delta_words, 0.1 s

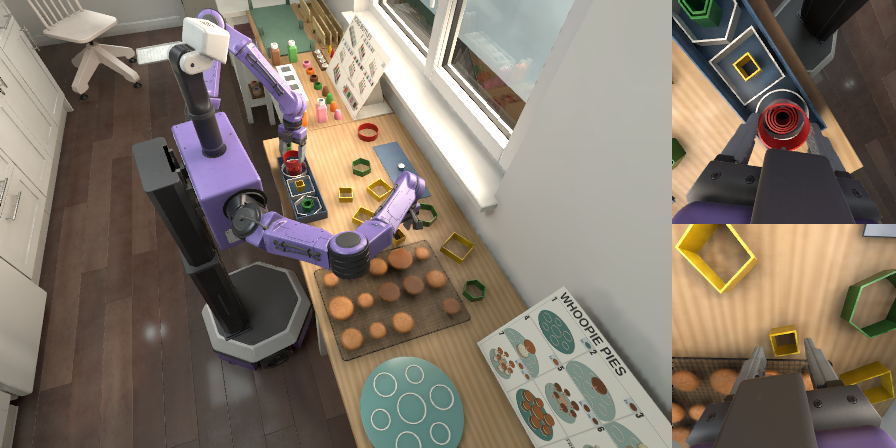R 211 1018 744, -1 100 0, 86 0 50, 56. L -164 991 1072, -8 98 -16, -89 0 46, 69. Base. Camera 1928, 0 80 60, 100 0 0

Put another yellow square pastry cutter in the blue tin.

R right 2 down 10 near 1 tipaway 0 L left 1 tipaway 0 close 12 B500500500
